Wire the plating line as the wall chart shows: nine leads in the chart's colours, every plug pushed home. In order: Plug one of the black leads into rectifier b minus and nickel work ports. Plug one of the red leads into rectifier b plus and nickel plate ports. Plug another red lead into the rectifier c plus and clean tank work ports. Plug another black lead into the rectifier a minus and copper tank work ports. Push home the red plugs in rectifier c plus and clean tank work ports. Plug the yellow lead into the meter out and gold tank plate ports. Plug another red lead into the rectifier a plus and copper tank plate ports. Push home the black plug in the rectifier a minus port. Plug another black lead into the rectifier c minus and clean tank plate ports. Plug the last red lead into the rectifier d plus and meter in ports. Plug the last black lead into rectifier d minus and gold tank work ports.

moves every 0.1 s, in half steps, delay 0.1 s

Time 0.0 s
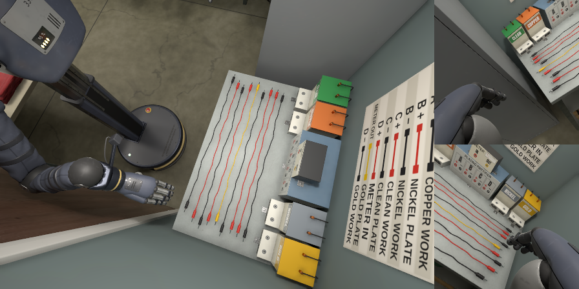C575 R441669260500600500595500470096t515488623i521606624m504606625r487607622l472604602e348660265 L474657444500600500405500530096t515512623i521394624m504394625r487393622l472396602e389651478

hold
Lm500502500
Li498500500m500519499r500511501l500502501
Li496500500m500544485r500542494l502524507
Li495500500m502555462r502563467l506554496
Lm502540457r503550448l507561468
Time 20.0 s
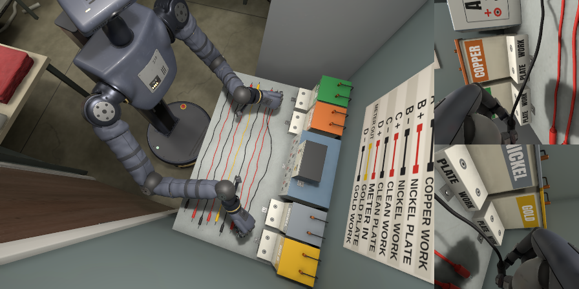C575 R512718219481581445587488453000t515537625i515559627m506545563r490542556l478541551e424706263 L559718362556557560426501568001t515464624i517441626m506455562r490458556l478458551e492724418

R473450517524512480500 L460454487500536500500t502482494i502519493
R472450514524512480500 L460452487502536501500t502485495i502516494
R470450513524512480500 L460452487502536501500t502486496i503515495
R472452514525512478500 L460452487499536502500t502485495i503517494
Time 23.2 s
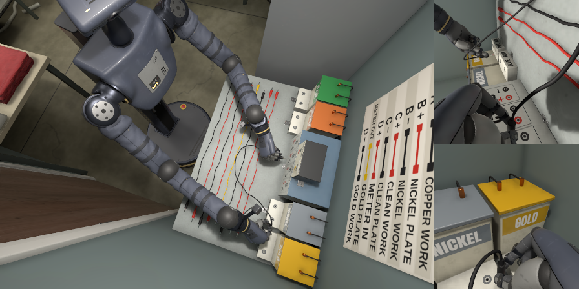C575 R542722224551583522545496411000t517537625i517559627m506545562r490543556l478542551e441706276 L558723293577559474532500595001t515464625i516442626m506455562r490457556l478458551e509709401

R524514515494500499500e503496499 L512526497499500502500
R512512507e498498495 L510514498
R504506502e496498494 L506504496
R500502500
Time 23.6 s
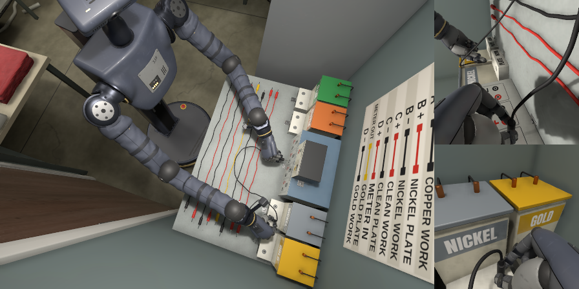C575 R547725226551584519545493411000t517537625i517559627m506545562r490543556l478542551e441706275 L560728292576559474532500595001t515464625i516442626m506455562r490457556l478458551e509709401

hold
hold
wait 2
R500502500502500501500 L502498501502502501500
R499504502
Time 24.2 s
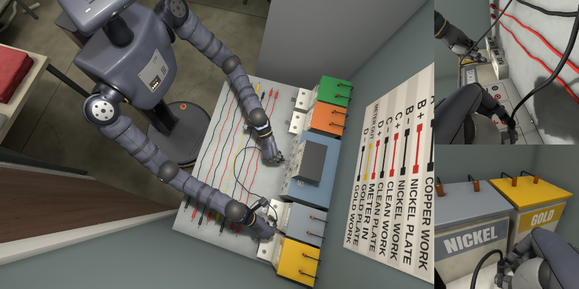C575 R547725226551584520545494411000t517537625i517559627m506545562r490543556l478542551e441705275 L560728292576559474533500595001t515464625i516442626m506455562r490457556l478458551e509709401

R499506502501500503500 L506498501
R499510502 L509500500
R500508500 L510500498
R500508500 L505500498
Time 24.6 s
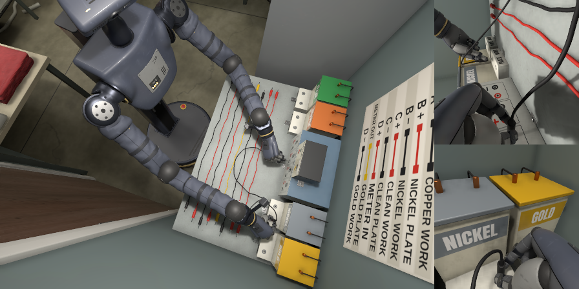C575 R546727226550584520545495411000t517537625i517559627m506545562r490543556l478542551e441705275 L562728292576560474533500594001t515464625i516442626m506455562r490457556l478458551e510708401

hold
Rt500517494i502482493
Rt500520493i503479492
Rt500522491i503477490
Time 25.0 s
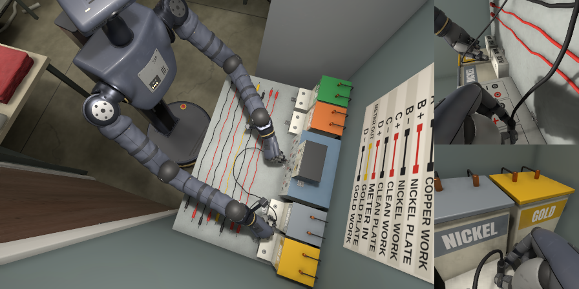C575 R547727226550584520545495411000t517537625i516559627m506545562r490543556l478542551e441705275 L562728291576560473533500594001t515464625i516442626m506455562r490457556l478458551e510708400

Rt501525489i503474488
Rt501526489i500473487
Rt504528487i501470485
Rt505529487
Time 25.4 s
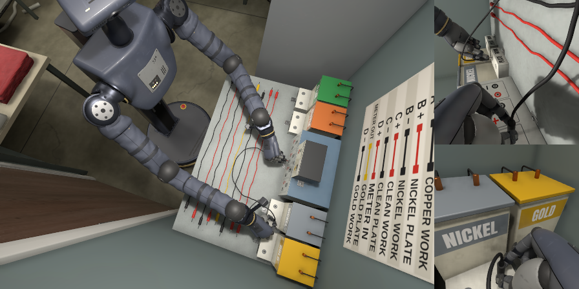C575 R546727226550584520545495411000t514537624i517558626m506545562r490543556l478542551e441706275 L562728291576560473533500594001t515464625i516442626m506455562r490457556l478458551e510708400

R501504498 L503500499
R500508500 L505500498
R500514500 L511500496
R500524500 L516502494501500498500t502484494i503516494
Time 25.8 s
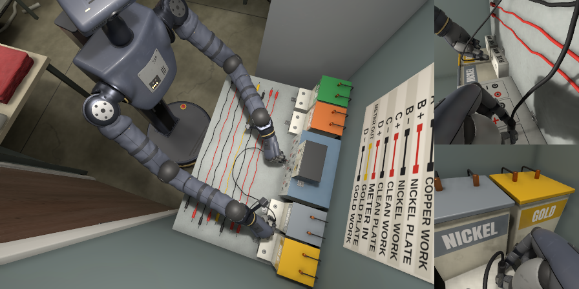C575 R547727226550584520545495411000t515537625i516558626m506545562r490543556l478542551e441706275 L562727291576560473533500594001t515464625i516442626m506455562r490457556l478458551e510708400

R500530500 L520502494t501481493i503518493
R500530500 L522502494t501479491i504521491
R500530500 L520502494t501476490i505524490
Lt500474489i504526488
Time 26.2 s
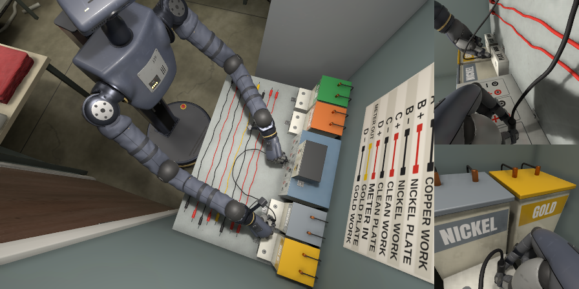C575 R546730226552583520545494411000t518537625i516558626m506545562r490543556l478542551e441706276 L565727290576559473533500594000t517464624i517442626m506455562r490457556l478458551e511706398

R502522501t500521492i504478491 L515504496t500480493i503520492
R502518501t499506498i501493498 L512504499t500494498i502506498
R502514501503500503500t499499500i500501500 L509504500t499501500i500499500
R502506501t499498500i500502500 L502506501t499502500i499497500
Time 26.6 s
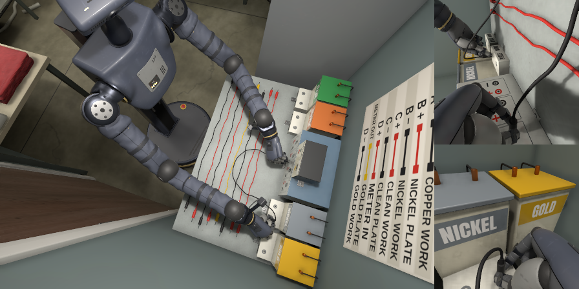C575 R546730226551584520545494411000t519537625i515559627m506545562r490543556l478542551e441706276 L565727290576559473533500594001t518464625i518442626m506455562r490457556l478458551e511706398

R504490500504500502500t499496500i500503500 L492504503t499503500i499497500
R504472500506500501500t500496500i500504500m500500501 L477504507499498497500t500503500i500497500
R504456502508500497500t499496499i500503499m500500502r500499502l500499501 L468504512i500498500
R502460501505500498500t498498500i499501499m500498507r500498506l500498503 L469504511t499501500i499499500m500501504r500502503l500501503
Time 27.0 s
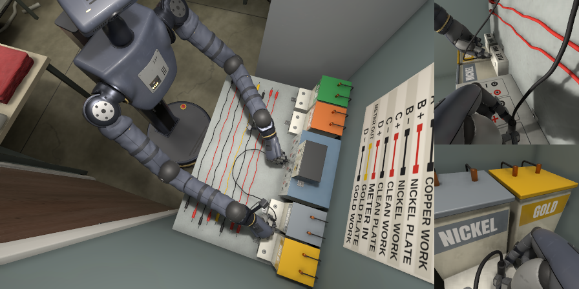C575 R547727226551583523545498411007t518532625i516563626m506545563r490543556l478542551e442704275 L562728291577558474533499595007t517468625i517438626m506455562r490457556l478458551e509709401

R502472501504500500500i500500499m500497506r500498504l500498505 L480500506m500502507r500501503
R503486499i500499500m500499506r500498506l501499503 L490500502t498500500m500501508r500502506l501502506
Rt499501500m500501504r500499505l501499505 Lr500501503l500501503
Rm500501504l501499504 Li499501499m500500505l500500503
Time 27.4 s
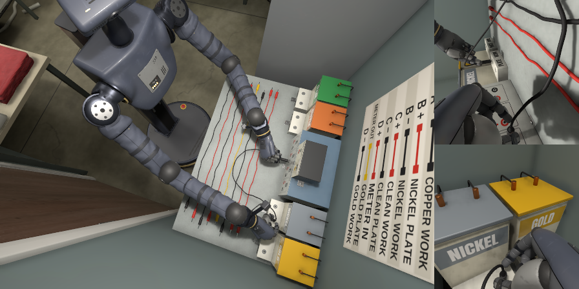C575 R547722226551582525545500410007t516531625i516563626m507543570r490540562l478540555e443703274 L559728292577558474532499595007t516468625i516437626m506457570r490459561l478460556e508710402

Lm500500502r500500502l500500502
Rt500506500i501494500m500500502r500500501l500500502 Lt499494500i500506500m500500503r500501505l501501503
R498502499i500494500r500500501 L501502498499500497500i500504500
R498504499501500498500t500506500i500494500 L503502499t500494500i501505500
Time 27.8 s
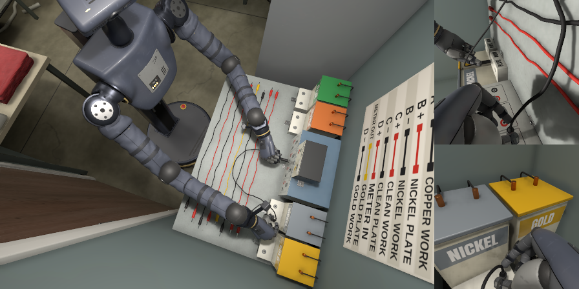C575 R547722226551582525545500410003t515534625i516560626m507544574r490540565l479539559e443703274 L559728292577558474532499595002t515466625i516440626m506457574r490460565l478461559e508711402

R500504500t500505500i501494500 L503502499498498499500t500495500i501506500
L503500499
R500502500t501509497i502490496m500500499r500500499l501500499 Lt501495498i501505498
Rt501517493i503482492m500500497r500500497l501500497 Lt501483494i502516494m500500497r500500498l500499498
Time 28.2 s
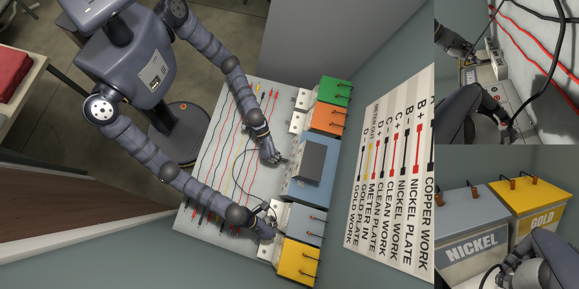C575 R547722226552582526545500410000t515538625i517556627m507544574r490540566l478539560e443703274 L559729292578557474532500595000t515462625i516444627m506457574r490460566l479461559e507711401

R500504500t502527489i504473488 Lt502475491i504524490r500500497l501500497
R500506500m500500497r500500497l501500497 L503500497t503474490i505525489m500500497r500500497l501500497
R500514500m500500497r500500497l500500498 L511500496m500500497r500500497l501499497
R500528500m500500497r500500497l500500498 L520500494t503475489m500500497r500500497l501500498
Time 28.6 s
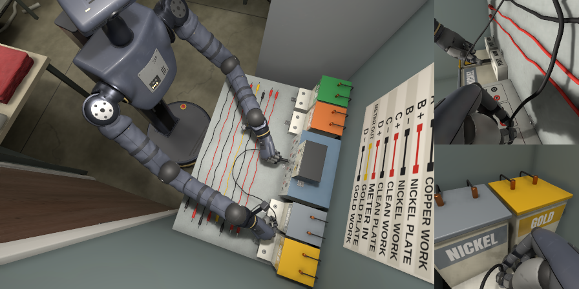C575 R547722226552581526545500410000t515540625i517555626m507544570r490540562l479539556e443703274 L559729292578557474532500595000t515460625i516446626m506456571r490460563l479461556e507711401

R498542499m500500497r500500497l500500498 L528500490m500500497r500500497l500500498
R498552499 L532492488m500500497r500500497l500500498
R499552497m500500497r500501497l500501498 L533490488m500500497l500500498
R495554498 L526488490m500500497r500499497l500499498
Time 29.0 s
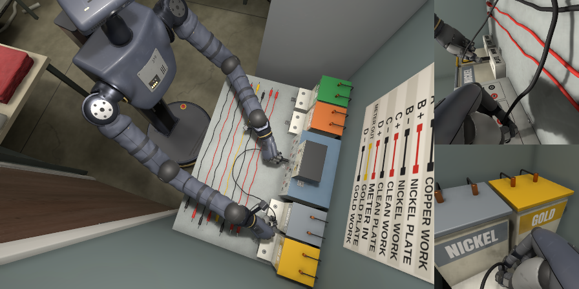C575 R548724226554580525545498411000t519541625i518551626m507544567r490540559l479539554e443704275 L562730291577558474532500595000t519456624i517449625m507456567r490460559l479460554e509708399

R490552498t498522490m500500497l500501498 L518486493m500500497
Rm500501498r499501499 Ll500499499
R484526493m500501498r499501499l500501499 L507486494m500499498r499499499l500499499
R482526492l500501499
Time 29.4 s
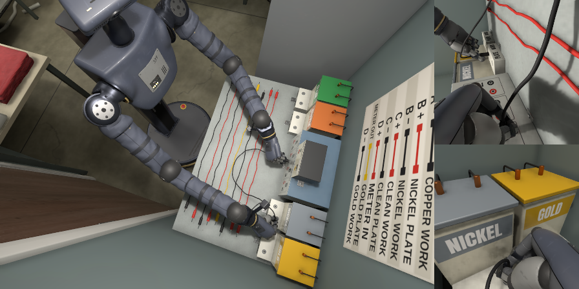C575 R549728227553581525545498411000t525548622i518550625m507544564r490541557l478541552e443705276 L565730291578558474532500595000t520456624i517448625m507456564r491459557l479459552e509708399

R484524493r500501499 Lr500499499l500499499
R484518493i503478489 L504486495r500498499
R484512493t495515493 Lt498484493i503517493r500499499
R484508493t493508496i502485493m500500502r500500501l500499501 Lt499494498i501506498r499500500
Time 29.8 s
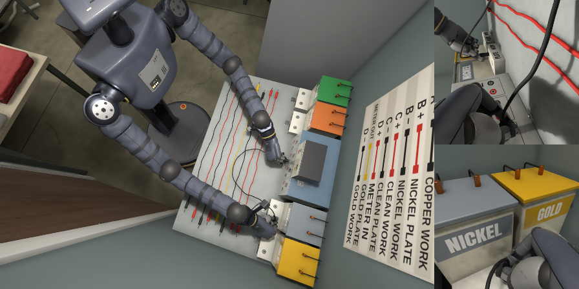C575 R549728227553581526545499411000t526548622i518551625m507545563r490542556l478542551e443704276 L565730290578558474532500595000t520457624i517448625m507455563r490458556l478458551e509708399

R484506493t491494500i500500498m500499506r500499503l500499503 Lt500501500i500499500r500501501l500500501
Rt489485502i498510500m500497509r500498508l501497506 Lt499502500i499498500
R485504494t489483503i498511500m500499508r500499505l501498507 L498488499t499502500i499497500
Rt489486502i497509500m500500506 Lt499503499i499497499
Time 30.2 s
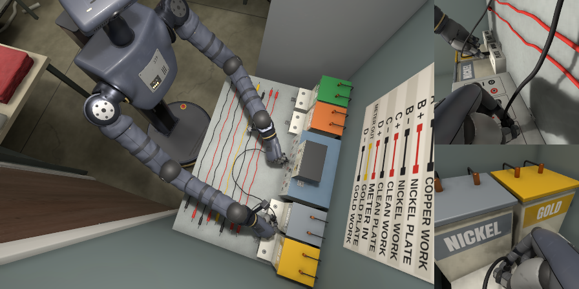C575 R548729227551582526545500411000t520538624i517559626m507542570r490540562l478539556e443705275 L565730290578557474532500595000t521460625i517445626m507455563r490458557l478458552e510708399

R495496496t493492501m500500502r500500502 Lt496507499i498493499m500501505r500501504l500500501
R501494503t499499500i500501500m499501501 L497496503t494507499i499492499m500501504l501502504
R503490503t502502500i500499500r500500502 L493498506t492506499i499495500m500501508
R503480503r500500502 L481502509t494503499r500500505l501502505
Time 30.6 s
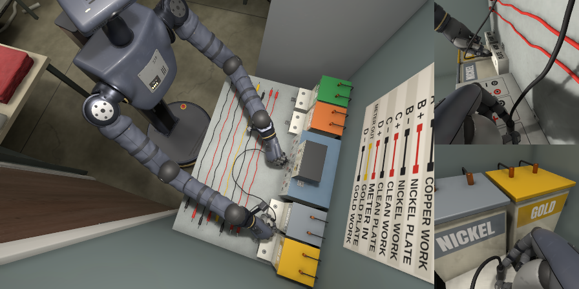C575 R547728226552582526544500410009t514529625i515563625m506544574r490540564l479539559e442705275 L564728290578557474532500595008t516470624i515437625m507457568r490460561l478460555e510708399

R502472501t501502500i500499500 L471502511t499500500i500501500m500499504l500501504
R500470500t501501500i500499500 L472502510t501498501m500500502r500500504
R500478500 L480502506t502498501i500501500m499500502l500500502
R498490499 L488500501
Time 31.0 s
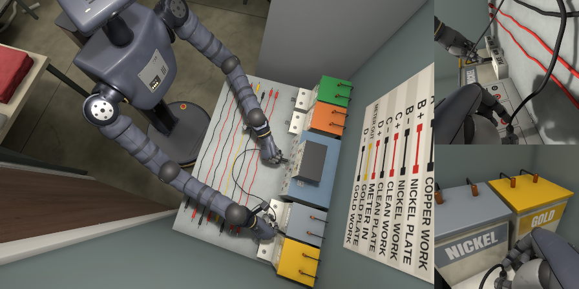C575 R547722226552582526544500410007t515531625i515562625m506544574r490540566l479539559e443703274 L559728292578557474532500595007t514469624i515437625m507457573r490460566l478461559e507711402

L496500500m500500502
R498500499
hold
Lt500495500i500503500
L502500501
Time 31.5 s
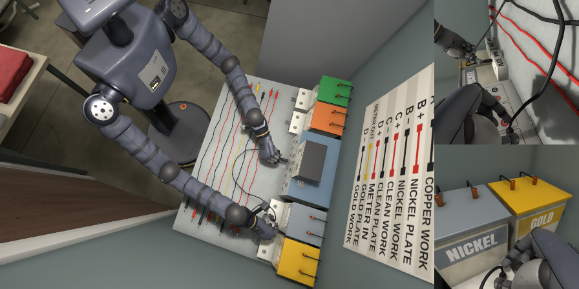C575 R547722226552582526545500410007t515531625i515562625m506544574r490540566l479539559e443703274 L558728292578557474532500595007t515469625i515438625m507457574r490460566l478461560e507711402

L503500499t500495500i500504501
L503500497502502501500t500495500i500504500
Lt500495500i501505500
L502500501t500500499i501506500
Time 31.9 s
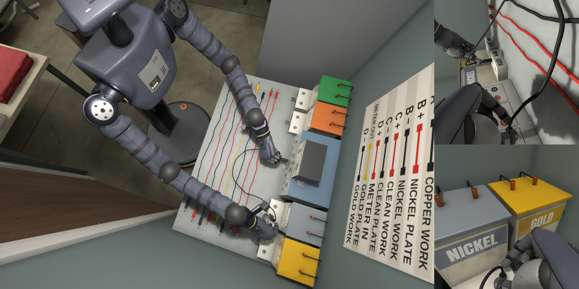C575 R547722226552582526545500410007t515531625i515562625m506544574r490540566l479539559e443703274 L559728292578557474532499595000t515463625i516442626m507457575r490460566l478461560e508710401

R500500500 Lt500498499i500502500
Lt500490496i501509496m500500498r500500499l501500499
Lt502480493i503516492m500500497r500500497l501500497
L505498498t502475490i504522489m500500497
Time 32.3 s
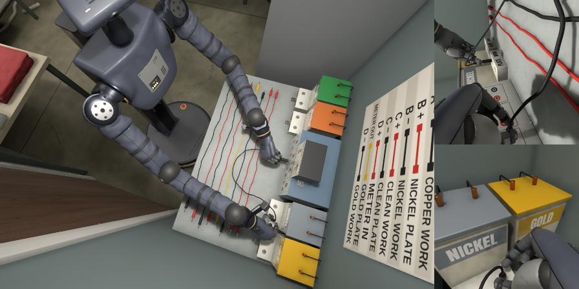C575 R547722226552582526545500410007t515531625i515562625m506544574r490540566l479539559e443703274 L559729292578557474532499595000t515462624i516445625m507457573r490460565l479461559e508710402

L508498497i504521490m500500497r500500497l501500497
L518496493t502478491m500500497r500500497l500500498
L527490488i502516492m500500497l500500498
L533488488m500500497r500500497l500500498
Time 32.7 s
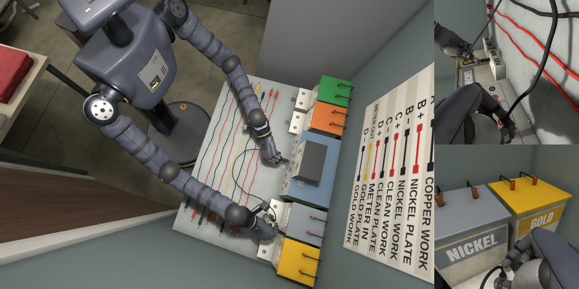C575 R547722226552582526545500410007t515531625i515562625m506544574r490540566l479539559e443703274 L560730292577559474532499595000t517457623i518450623m507457569r490460561l479461555e509709400

L534488487t497503501i498496502m500500505r500500505l500500505
Li498497502l500500505
L506484496t497495498i499502499m500500504r500500504
Lt499484494i502513494m500500498r500499498l500499498
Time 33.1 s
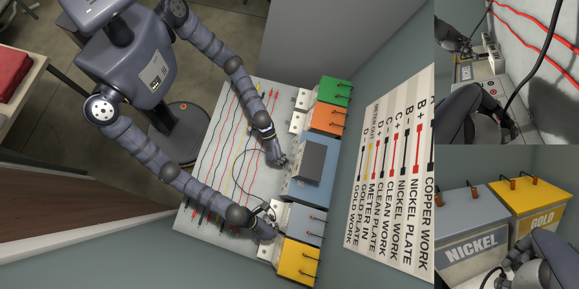C575 R547722226551582526545500410007t515531625i515562625m506544574r490540566l479539559e443703274 L565730290577558474532499595000t518461625i516446626m507457573r490460565l479461559e510707399

Lt500477490i504520490r500500497
L499498502500500500500m500500497r500500497
Lm500500497r500500497l501499498
L497496501m500500497l501499498
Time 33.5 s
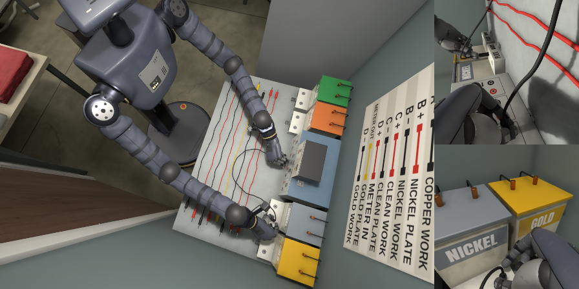C575 R547722226551582526545500410007t515531625i515562625m506544574r490540566l479539559e443703274 L565730290577558474532499595000t518458624i517448624m507457571r490460562l479460557e510707399

Lt500482492m500500497r500500497l500499498
Lt500483493i503517492l500500498
Lt500492497i502508497r500500499l500500499
Lt500501500i500499500m500500502r500500501l500500501
Lt500503500i499496501m500500502
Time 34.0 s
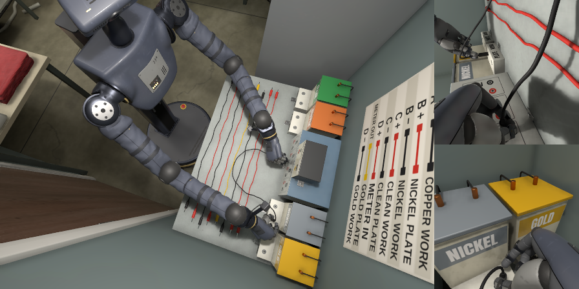C575 R547722226552582526545500410007t515531625i515562625m506544574r490540566l479539559e443703274 L566730290577558474532499595000t518458624i518447624m507457567r491460559l479459554e510707399

Lt499504499i499495500
Lt499504499i499496500r500500501
Lt498506500i499495500m500500502r500500502l500500501
Lt497506501i498494501l501502503
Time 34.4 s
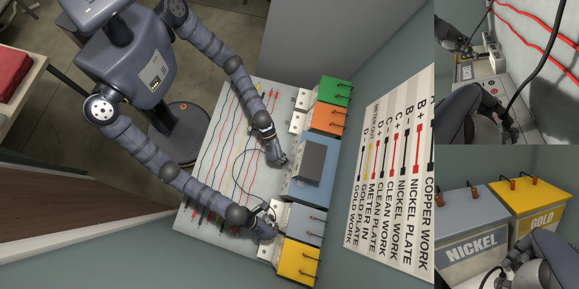C575 R547722226552582526545500410007t515531625i515562625m506544574r490540566l479539559e443703274 L565729290577558474532499595000t518464623i517441625m507457569r491460561l478459555e510707399

Lt496506501i498494501m500500502r500500502
Lt498503501i499498501m500500502r500500502l500501503
Lm500500502r499500502
Lt500499500m499500502r499500502
Lm499500502r500500502
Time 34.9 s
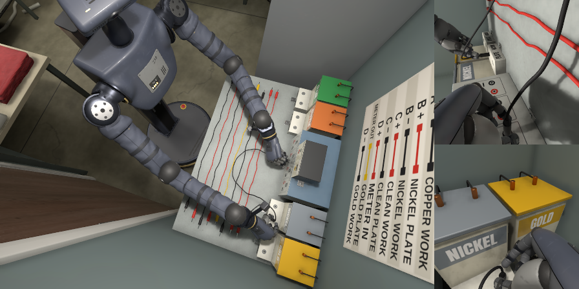C575 R547722226552582526545500410007t515531625i515562625m506544574r490540566l479539559e443703274 L565730290577558474532499595007t515469625i515437626m507457573r490460564l478461559e510707399

L497496501
L493492501498500499500r500500501
L485490504
L474496508
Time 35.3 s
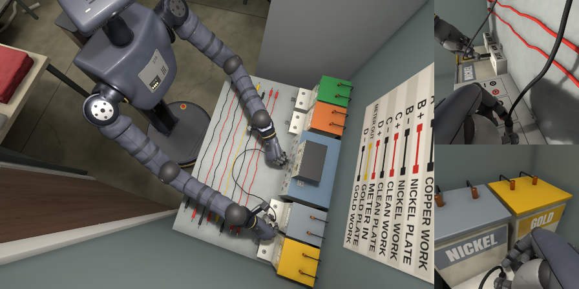C575 R547722226552582526545500410007t515531625i515562625m506544574r490540566l479539559e443703274 L564728291577558474532499595007t515469624i515437626m506457574r490460566l478461559e510708400

L472498510
L476500509
L485500504
hold
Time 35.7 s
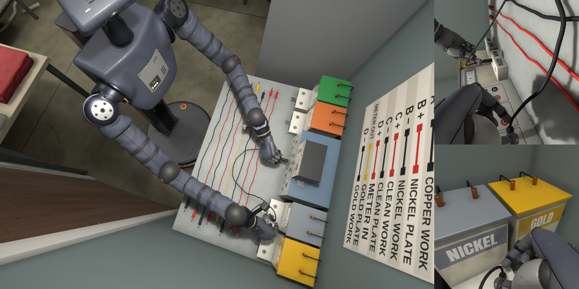C575 R547722226552582526545500410007t515531625i515562625m506544574r490540566l479539559e443703274 L559728292577558474532500595007t515469624i515437626m506457574r490460566l478461559e508710402

hold
Li500502500
Lt500495500i501506500
L502498501i501506500
L504498500498500499500t500495500i501507500
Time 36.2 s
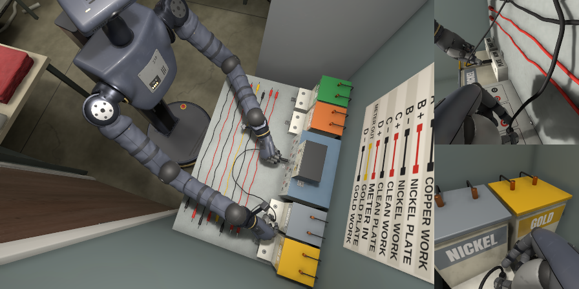C575 R547722226552582526545500410007t515531625i515562625m506544574r490540566l479539559e443703274 L558728292577558474532500595003t515466624i516441626m506457574r490460566l478461559e508710402

Lt500496500i500506499
Lt500496500i500506499
Lt500497499i501506498
Lt501489496i502513495m500500498r500500498l501500499
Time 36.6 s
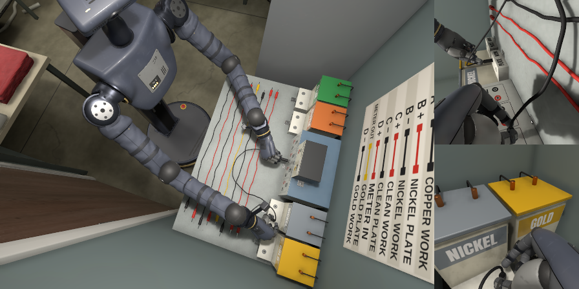C575 R547722226552582526545500410007t515531625i515562625m506544574r490540566l479539559e443703274 L559728292578557473532500595000t515463625i516445626m506457574r490460566l478461559e508710402

L502498501t502481493i504523491m501500497r500500497l501500497
L504498500t503478491i505525489
L510498498m500500497r500500497l501500497
L522498494t503476490i505525488m500500497r500500497
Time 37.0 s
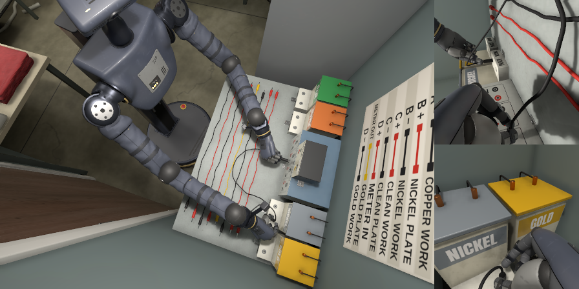C575 R547722226552582526545500410007t515531625i515562625m506544574r490540566l479539559e443703274 L559728292577557473532500595000t515463624i516448626m507457571r490460562l479461556e508710402

L533498490m500500497l500500498
L537498490m500500497r500500497l500500498
L535498494m500500497l500500498
L534498497
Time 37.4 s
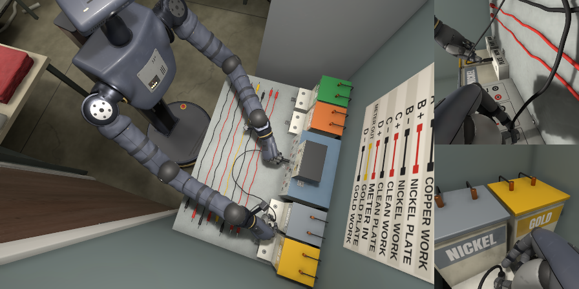C575 R546721226552582526544500410007t515531625i515562625m506544574r490540566l479539559e443703274 L561728290577558473533500594000t518465625i517449625m506457567r490460559l479460554e509708400

L534498497m500500497r500499498l500499498
hold
hold
L530498500m500499499r500499499l500499499
Rt500497500i500503500 L525498502t498474490i504521490
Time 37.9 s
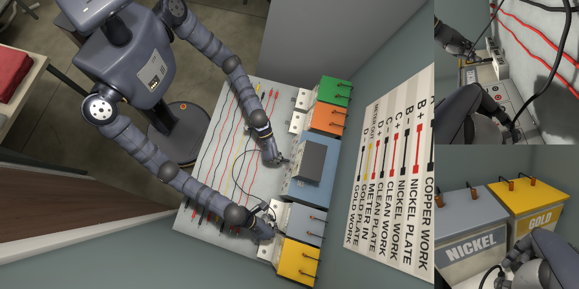C575 R546721226552582526545500410007t515531625i515562625m506544574r490540566l479539559e443703274 L561728290577558473533500594000t520465625i517450625m506456563r490459557l478459551e509708400

R505502498 L517496505t497482493i502513494m500499502r500500501l500500501
R503500499 L510494507t496496497i500497499m500500506r500501503l500501503
R493494495 L500486509t496506499i499487500r500501508l500501505
R482488492 L488474512t496508500i498486500m500500506l500501504
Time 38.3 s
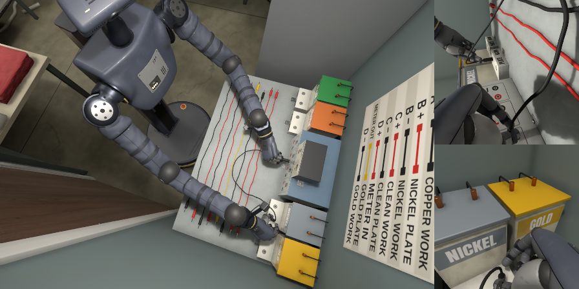C575 R546721226552582526545500410011t515528625i516565625m506544574r490540566l479539559e443703274 L561727291577557473532500595000t517465624i516444625m506456568r491460560l478460554e509709401

R469482486497500501500 L475462513500498500500t497508501i498487500m500499504
R460480482497498503500 L469458517500496500500t499503500i499494500m500500502r500500502l500500502
R461480485492496508500 L474458524500490500500i500499500m500500502r500500502
R463482490485494513500 L483466530500484500500l501501503
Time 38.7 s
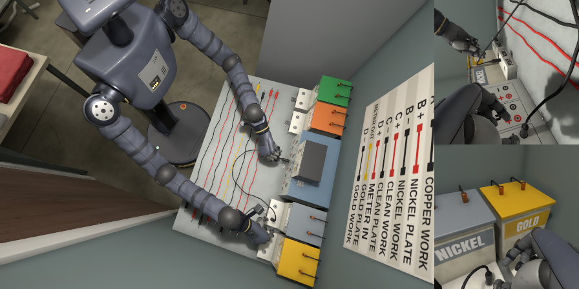C575 R539717222549584524546498411011t515528625i516565625m506544574r490540566l479539559e438705271 L555718295579557476529500596012t515472624i515433625m507456572r491460565l478460557e508710404

R472484499481490518500 L492476538502478501500
R480488502478486521500 L500482546500474500500i500501500m500501501
R484488506474486524500 L503486549500472500500
R482488505473486523500 L503486549500470500500
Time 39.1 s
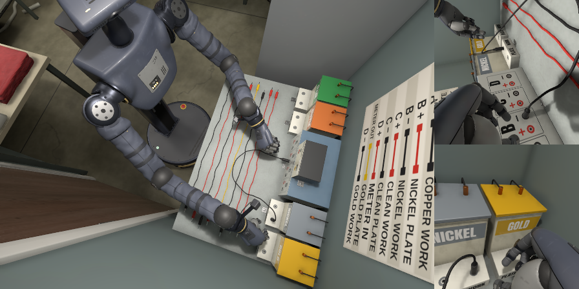C575 R533715222534593512554491416012t515528625i516565625m506544574r490540566l479539559e436703268 L555714305581557491511500599011t515472624i515434625m507456574r491460566l479461560e505714405

R482488507473486523500 L503486547500470500500
R482490507474486524500 L503486547500470500500e496506505
R482490507474486524500 L503488547502470501500e509496510
R482492507474488524500 L505486548501472498500e506496507
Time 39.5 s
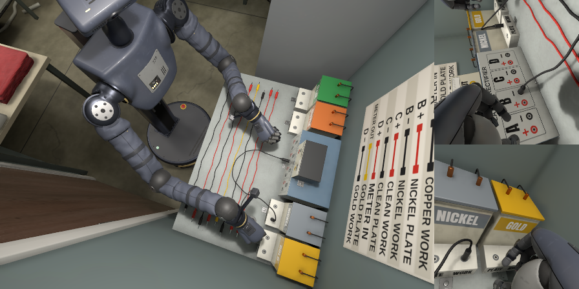C575 R529713223519598498563486424012t515528625i516565625m506544574r490540566l479539559e434702266 L555712315581558507491501600011t515472624i515434625m507457574r491460566l479461560e503716406

R482490507474488524500 L505486548500472500500e497502503
R482490505474486524500 L505488548502470501500
R482492505474486524500 L503488547500470500500
R482496507474486524500 L505492548500470500500
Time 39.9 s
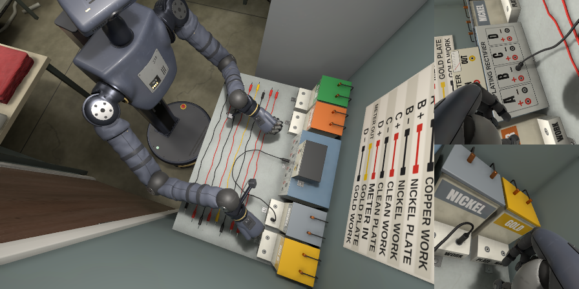C575 R524711223501597477574484435012t515528625i516565625m506544574r490540566l479539559e433700263 L556709328577558526468501595011t515472624i515434625m507457574r491460566l479461560e503716407

R482504505474488524500 L509500550502470501500
R485514504475488522500 L510510552502468501500
R487524501476488520500 L513524556500466500500
R488530497476488520500 L514534558500464500500
